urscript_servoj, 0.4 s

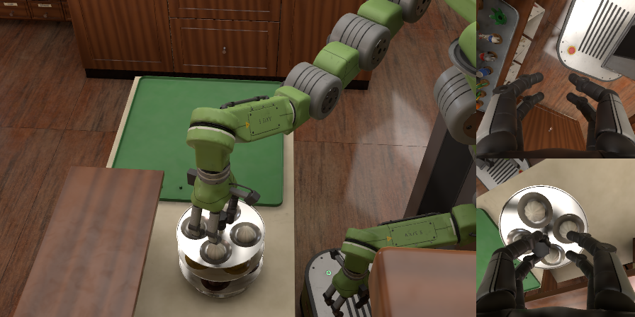R joints -42 71 -5 47 120 148 103, 547 219 1006, 1 0 -100, 52 85 0, 36, tips 20 -27 147, 18 25 147, -18 25 147, -18 -28 146. L joints -5 -36 6 104 26 -88 50, 213 188 594, 0 0 -100, -94 -34 0, 39, tips 18 27 147, 18 -27 147, -18 -27 147, -18 27 147. Torso joints 678. Base. Camera 585 917 1889, -8 -70 -71, -99 11 1
servoj([-0.7307, 1.2385, -0.0925, 0.8270, 2.0868, 2.5826, 1.7971]) # right
rq_move(181) # right
set_thumb([0.020, -0.027, 0.147]) # right
set_index([0.018, 0.025, 0.147]) # right
set_middle([-0.018, 0.025, 0.147]) # right
set_ring([-0.018, -0.028, 0.146]) # right
servoj([-0.0804, -0.6272, 0.1014, 1.8211, 0.4514, -1.5406, 0.8767]) # left
rq_move(177) # left
set_thumb([0.018, 0.027, 0.147]) # left
set_index([0.018, -0.027, 0.147]) # left
set_middle([-0.018, -0.027, 0.147]) # left
set_ring([-0.018, 0.027, 0.147]) # left
set_torso([0.678])
set_base([0.000, 0.000, 0.0000])

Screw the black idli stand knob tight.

servoj([-0.7328, 1.2441, -0.0967, 0.8189, 2.0901, 2.5759, 1.8014]) # right
rq_move(255) # right
set_thumb([0.018, -0.007, 0.140]) # right
set_index([0.018, -0.001, 0.137]) # right
set_middle([-0.018, -0.001, 0.137]) # right
set_ring([-0.018, 0.001, 0.136]) # right
servoj([-0.0746, -0.6257, 0.1010, 1.8196, 0.4526, -1.5406, 0.8709]) # left
rq_move(176) # left
set_thumb([0.018, 0.028, 0.147]) # left
set_index([0.018, -0.028, 0.147]) # left
set_middle([-0.018, -0.028, 0.147]) # left
set_ring([-0.018, 0.028, 0.147]) # left
set_base([0.000, 0.000, -0.0005])
